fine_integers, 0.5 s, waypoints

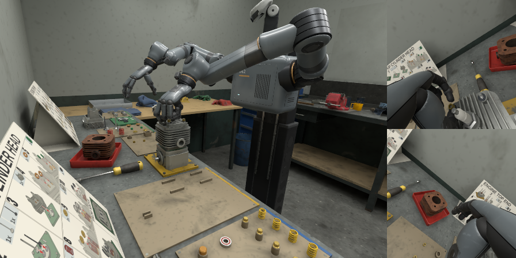R 526 -331 231, -2 0 -100, 99 -10 -2, 96, tips 17 -21 118, 30 113 120, 6 114 121, -19 114 117. L 578 -17 179, 0 -1 -100, -99 -12 0, 6, tips 18 -30 107, 25 -62 108, 6 -44 74, -13 -40 66. Base. Camera 977 583 379, -62 -73 -29, -77 64 4
52637,-33101,23149,-23171,-20934,253,9600,1710,-2061,11784,2983,11298,11967,560,11448,12056,-1873,11420,11677,57774,-1721,17917,23495,-20765,142,623,1771,-2999,10709,2532,-6183,10847,560,-4361,7356,-1313,-4034,6569,0,0,0

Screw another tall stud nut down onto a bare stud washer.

52627,-32999,23182,-23171,-20939,255,9600,1703,-2040,11794,2995,11292,11970,560,11473,12079,-1840,11441,11670,57741,-1566,18008,23701,-20543,9,471,1772,-3254,10709,2523,-5987,10845,560,-4382,7498,-1322,-4050,6638,0,-2,-1
